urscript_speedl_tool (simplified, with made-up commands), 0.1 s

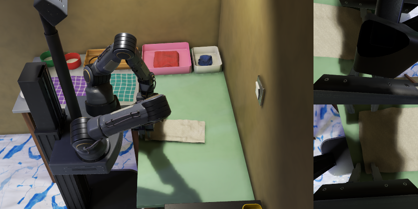R -139 1354 1216, 4 99 12, 99 -3 -11, 27. L -121 1311 1338, -2 99 -12, -99 0 11, 27. Base. Camera 1368, -4 68 73, 100 6 0

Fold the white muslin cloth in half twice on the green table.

right: speedl(in_tool([0.003, 0.000, -0.008, -0.04, -0.07, 0.08]), a=5)
right: rq_move(193)
left: speedl(in_tool([0.016, 0.007, 0.067, 0.16, -0.05, 0.02]), a=5)
left: rq_move(193)
set_base([0.000, 0.000, 0.00])
